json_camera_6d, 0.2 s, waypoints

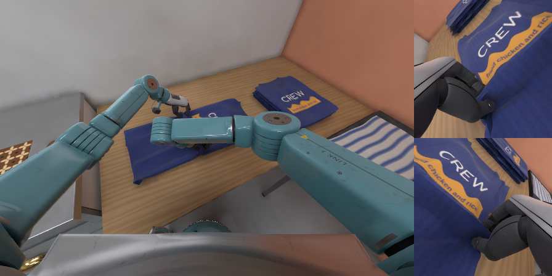R -29 44 576, 1 57 82, 90 -37 24, 1, tips 18 41 122, 20 58 126, 5 56 125. L -119 -107 685, 1 57 82, -90 36 -24, 3, tips 18 -39 123, 20 -57 126, 4 -55 125. Base. Head 0 55. Camera 1326, 0 -57 -82
{"right": {"position": [-0.029, 0.044, 0.576], "rotation": [-0.438, -0.738, 0.514, 0.899, -0.369, 0.237], "gripper": 0.001, "thumb": [0.018, 0.041, 0.122], "index": [0.020, 0.058, 0.126], "middle": [0.005, 0.056, 0.125]}, "left": {"position": [-0.119, -0.107, 0.685], "rotation": [0.432, 0.737, -0.519, -0.902, 0.362, -0.236], "gripper": 0.003, "thumb": [0.018, -0.039, 0.123], "index": [0.020, -0.057, 0.126], "middle": [0.004, -0.055, 0.125]}, "base": [0.000, 0.000, 0.000], "head": [0.001, 0.959]}

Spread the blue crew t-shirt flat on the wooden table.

{"right": {"position": [-0.028, 0.038, 0.564], "rotation": [-0.437, -0.738, 0.514, 0.899, -0.368, 0.237], "gripper": 0.000, "thumb": [0.020, 0.069, 0.107], "index": [0.020, 0.032, 0.113], "middle": [0.005, 0.046, 0.119]}, "left": {"position": [-0.118, -0.112, 0.674], "rotation": [0.433, 0.737, -0.519, -0.901, 0.363, -0.236], "gripper": 0.000, "thumb": [0.020, -0.071, 0.106], "index": [0.020, -0.031, 0.113], "middle": [0.005, -0.042, 0.118]}, "base": [0.000, 0.000, 0.000], "head": [0.001, 0.959]}
